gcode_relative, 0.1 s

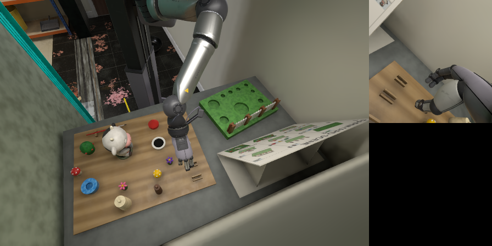R 284 -639 130, 2 -2 -100, 39 -92 2, 37, tips 12 15 105, 20 64 105, 6 64 106, -8 34 55. Base. Camera 309 -852 702, -8 53 -84, 99 17 1

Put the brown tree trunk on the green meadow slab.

G91 G1 X-15.9 Y-18.3 Z-0.8 A0.2 B0.2 C-1.2 S37.3
